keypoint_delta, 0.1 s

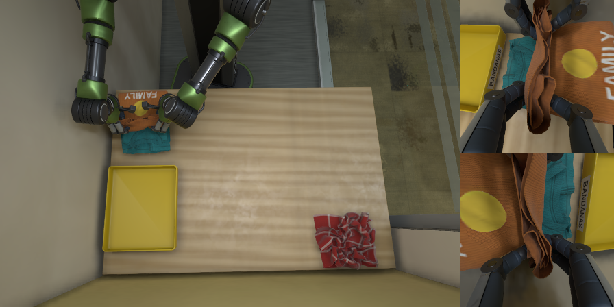R -367 990 327, 6 99 -15, 7 -15 -99, 3, tips 0 -10 142, 12 10 144, -12 11 145. L -251 990 336, -51 85 -16, -7 14 99, 1, tips 0 9 143, 12 -9 145, -12 -11 145. Base. Camera 1093, 1 97 22, 100 -1 0

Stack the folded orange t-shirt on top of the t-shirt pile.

R501513487500499508499503517t500515493i500488495m500486494 L501512489499500505499503513t500484492i500512495m500515493 B500500500
